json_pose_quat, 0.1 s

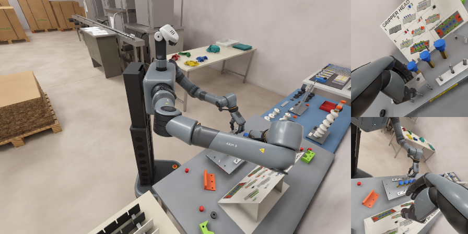R 447 -501 410, 0 1 -100, 17 98 1, 33, tips 17 22 124, 26 71 125, 6 71 124, -13 40 67. L 554 -82 151, 2 0 -100, -66 75 -1, 18, tips 17 -30 123, 25 -64 125, 6 -64 124, -14 -42 57. Base. Camera 162 -934 898, -2 79 -61, 100 4 2
{"right": {"position": [0.447, -0.501, 0.410], "rotation": [0.002, 0.087, 0.996, 0.004], "gripper": 0.033, "thumb": [0.017, 0.022, 0.124], "index": [0.026, 0.071, 0.125], "middle": [0.006, 0.071, 0.124], "ring": [-0.013, 0.040, 0.067]}, "left": {"position": [0.554, -0.082, 0.151], "rotation": [0.009, -0.354, 0.935, -0.004], "gripper": 0.018, "thumb": [0.017, -0.030, 0.123], "index": [0.025, -0.064, 0.125], "middle": [0.006, -0.064, 0.124], "ring": [-0.014, -0.042, 0.057]}, "base": [0.000, 0.000, 0.000]}

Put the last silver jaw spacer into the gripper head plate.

{"right": {"position": [0.447, -0.501, 0.411], "index": [0.025, 0.072, 0.125], "middle": [0.006, 0.072, 0.124]}, "left": {"position": [0.552, -0.082, 0.139], "rotation": [0.013, -0.349, 0.937, -0.005], "gripper": 0.003, "thumb": [0.020, -0.057, 0.113], "index": [0.024, -0.049, 0.119], "middle": [0.006, -0.052, 0.118], "ring": [-0.013, -0.042, 0.057]}}
